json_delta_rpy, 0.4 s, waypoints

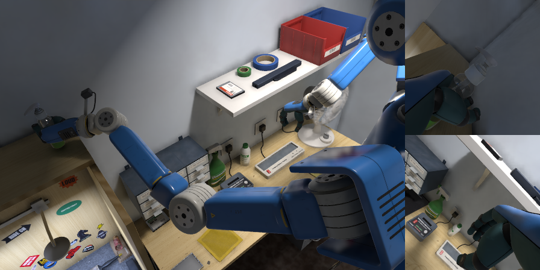R 438 -252 1207, 0 0 -100, 99 -10 0, 40, tips 15 19 125, 21 74 125, 4 74 125. L 838 476 1499, 99 13 -3, 13 -99 10, 0, tips 13 -42 122, 19 -35 76, 5 -33 73. Base. Camera 29 584 1975, 56 -50 -66, -72 -69 -9

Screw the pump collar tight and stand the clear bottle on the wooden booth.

{"right": {"position": {"x": 0.0, "y": 0.1, "z": 0.0}, "thumb": {"thumb_x": 0.2, "thumb_y": 0.0, "thumb_z": 0.1}, "index": {"index_x": 0.0, "index_y": -0.1, "index_z": 0.0}, "middle": {"middle_x": 0.0, "middle_y": 0.1, "middle_z": 0.0}}, "left": {"position": {"x": -0.4, "y": -0.3, "z": -7.1}, "rotation": {"roll": -0.1, "pitch": -0.4, "yaw": 0.0}, "thumb": {"thumb_x": 0.4, "thumb_y": -7.4, "thumb_z": -2.0}, "index": {"index_x": -0.3, "index_y": 1.1, "index_z": -5.6}, "middle": {"middle_x": 0.7, "middle_y": -0.7, "middle_z": -4.1}}}
